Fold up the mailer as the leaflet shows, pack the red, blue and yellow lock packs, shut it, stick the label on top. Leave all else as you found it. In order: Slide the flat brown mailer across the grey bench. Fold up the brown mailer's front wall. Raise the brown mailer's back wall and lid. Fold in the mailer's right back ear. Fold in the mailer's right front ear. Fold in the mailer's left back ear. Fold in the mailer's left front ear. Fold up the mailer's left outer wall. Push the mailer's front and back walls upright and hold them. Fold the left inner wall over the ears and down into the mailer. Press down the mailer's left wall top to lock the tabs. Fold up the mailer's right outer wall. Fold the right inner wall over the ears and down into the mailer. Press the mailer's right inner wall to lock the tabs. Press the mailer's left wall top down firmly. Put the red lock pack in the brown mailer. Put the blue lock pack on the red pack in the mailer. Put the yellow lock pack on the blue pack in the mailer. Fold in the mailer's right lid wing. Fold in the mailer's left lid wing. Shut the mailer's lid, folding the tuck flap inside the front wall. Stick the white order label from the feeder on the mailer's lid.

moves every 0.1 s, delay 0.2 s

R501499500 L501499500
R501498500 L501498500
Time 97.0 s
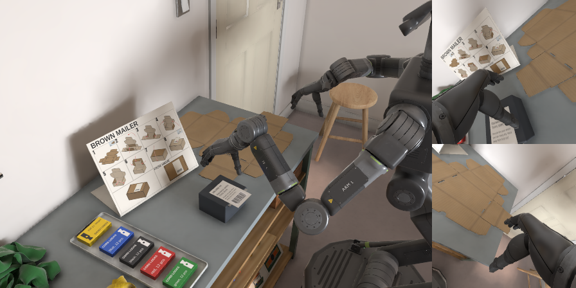C537 R589733624500600500414500552096t515488623i521606624m504606625r487607622l472604602e665706666 L506735538500600500585500448096t515512623i521394624m504394625r487393622l472396602e569729474

Re497503501 L501497500e496503501
R501498500e494507503 Le493507502
Re491512504 Le490512503
Re489513504 Le489513503
Re488513504 Le489513504
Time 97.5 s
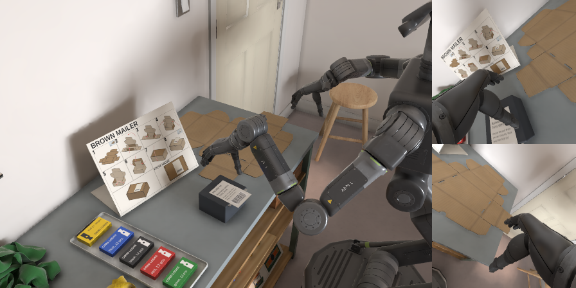C537 R589733625500600500415500552096t515488623i521606624m504606625r487607622l472604602e664708666 L507734538500600500585500448096t515512623i521394624m504394625r487393622l472396602e567731475

Re489511503 L501499500e490511503
R501500499e491509503 Le492509503
Re495505502 L501499500
hold
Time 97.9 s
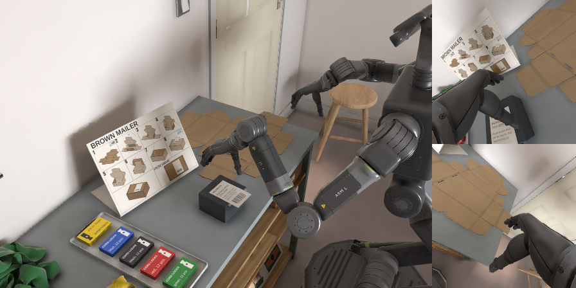C537 R589733625500600500415500552096t515488623i521606624m504606625r487607622l472604602e659713668 L506735538500600500585500448096t515512623i521394624m504394625r487393622l472396602e563736476

hold
hold
hold
hold
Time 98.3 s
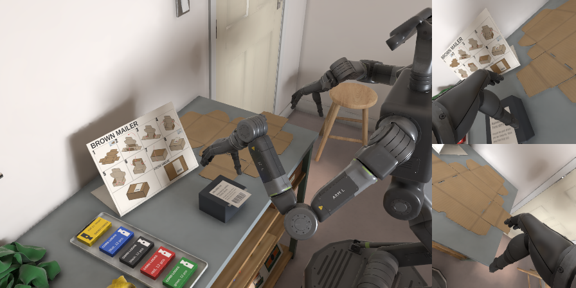C537 R589733624500600500414500552096t515488623i521606624m504606625r487607622l472604602e659713668 L507734538500600500585500448096t515512623i521394624m504394625r487393622l472396602e562736476

R494498513499501499500 L499498521497499501500
R487497526499502499500 L497497543494498501500
R482497535499502498500 L496495558492498501500
R482498535499502498500 L496495560492498501500
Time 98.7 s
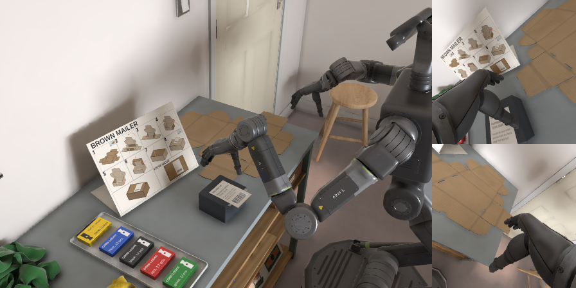C537 R587733628501600499415501553096t515488623i521606624m504606625r487607622l472604602e660712669 L506734544500600497586499449096t515512623i521394624m504394625r487393622l472396602e559735483

R483497534498502498500 L496495558492498502500
R484496532498502499500 L497496556493498502500
R483496533499502499500 L497496556493498502500
R482497533499503499500 L496496557493498502500
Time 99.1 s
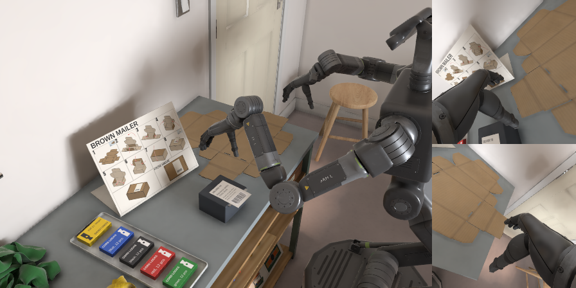C537 R581733640504600497416505555096t515488623i521606624m504606625r487607622l472604602e662710670 L504733564499599487587495452096t515512623i521394624m504394625r487393622l472396602e553728504

R482497533499503498500 L495495558493498502500
R482497533499502498500 L496496558493499502500e498464551
R483496533499502498500 L496496557493498502500e502460551
R483497532499502499500 L495496554493498502500
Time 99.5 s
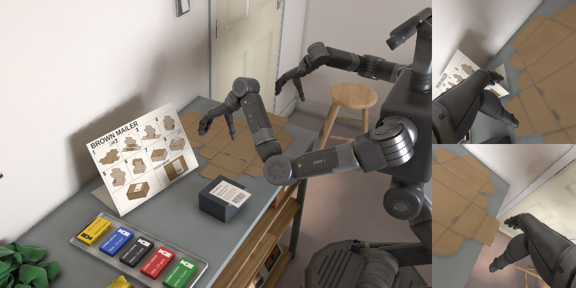C537 R574732653507600495419509557096t515488623i521606624m504606625r487607622l472604602e659708670 L502732586498597477589491455096t515512623i521394624m504394625r487393622l472396602e552718525

R485497526499502499500 L497497547494498501500
R488497522500502499500 L498497540495499501500e517460545
R490497519500502499500 L498498535496499501500e521455542
R493498513 L497497523
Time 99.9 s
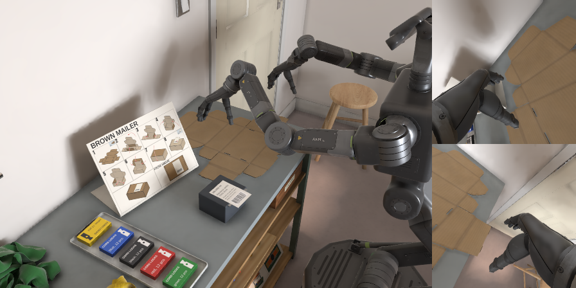C537 R567731666509599492420512559096t515488623i521606624m504606625r487607622l472604602e656706669 L500731608497594466590487458096t515512623i521394624m504394625r487393622l472396602e557702545

R496498506 L499498511500500501500
hold
hold
hold
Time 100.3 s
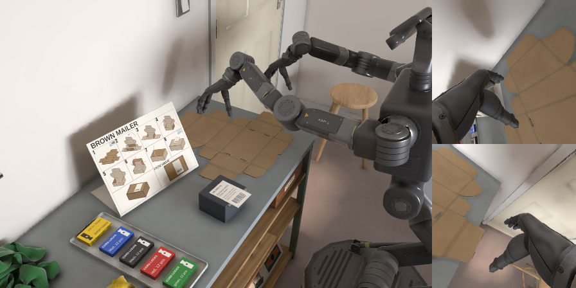C537 R565731670510599492421512560096t515488623i521606624m504606625r487607622l472604602e654705669 L500730615496593464590488459096t515512623i521394624m504394625r487393622l472396602e561693553

hold
hold
R501498498 L501498497
L502498496
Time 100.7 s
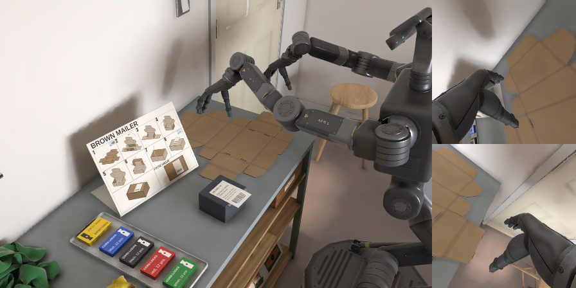C537 R565731670510599492421512560096t515488623i521606624m504606625r487607622l472604602e654705669 L500730615496593464590488459096t515512623i521394624m504394625r487393622l472396602e561693553

R501498498
hold
hold
L501499499 B499499502
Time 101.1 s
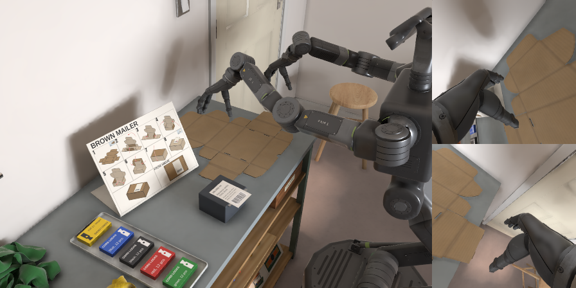C537 R565730670510599492421512560096t515488623i521606624m504606625r487607622l472604602e654705669 L500730614496593464590488459096t515512623i521394624m504394625r487393622l472396602e560694552

B496493513
B492484530
B487474548
B484467559
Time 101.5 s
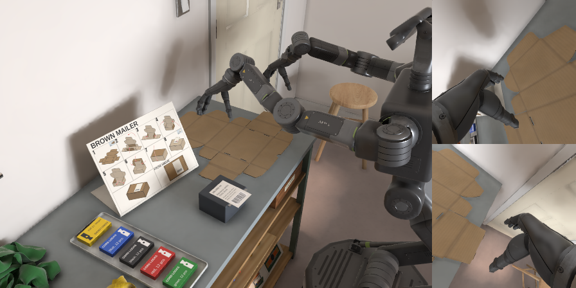C537 R562731668510599493419512557096t515488623i521606624m504606625r487607622l472604602e652705670 L499730609498593464592488463096t515512623i521394624m504394625r487393622l472396602e563694550

B482465564
B483465563
B485470556
B489478541
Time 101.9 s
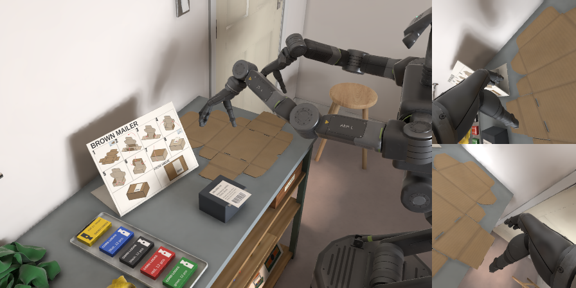C537 R555730656511599495409512540096t515488623i521606624m504606625r487607622l472604602e642705676 L504730587505593464598488482096t515512623i521394624m504394625r487393622l472396602e576694542

B494489522
hold
hold
hold
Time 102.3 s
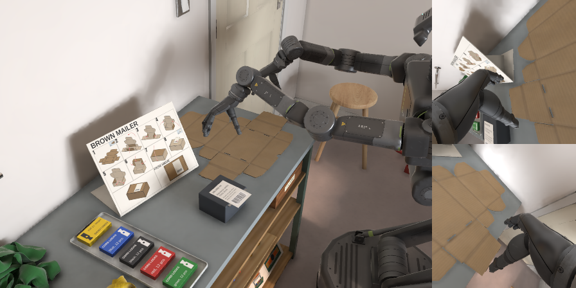C537 R552731653511599496407512534096t515488623i521606624m504606625r487607622l472604602e637705677 L506730580507593465598488487096t515512623i521394624m504394625r487393622l472396602e582694538

hold
hold
hold
hold
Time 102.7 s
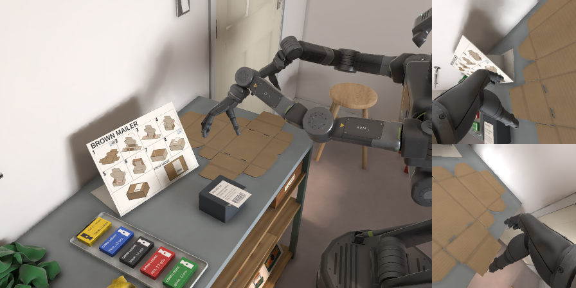C537 R552730653511599495407512535096t515488623i521606624m504606625r487607622l472604602e637705677 L506730580507593465598488487096t515512623i521394624m504394625r487393622l472396602e582694538

hold
R500520498 L499520494500506500500e497513486
R499541497 L499541490500513500500e493526471
R499557497 L499558486500516500500e494536466
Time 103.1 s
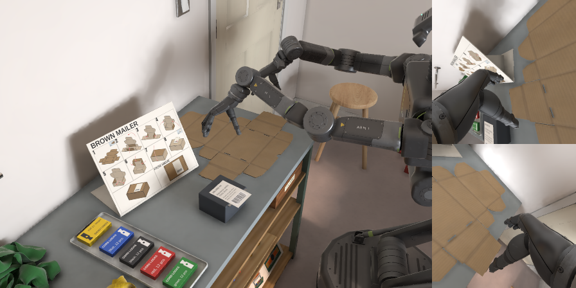C537 R552735652511599496407512534096t515488623i521606624m504606625r487607622l472604602e638706677 L505734579505593464598488482096t515512623i521394624m504394625r487393622l472396602e581695537

R497553496 L498555488501515500500e499533475
R500544497 L500545492501509500500e503525487
R501532497 L502532497
R503519496 L506520499500501500500
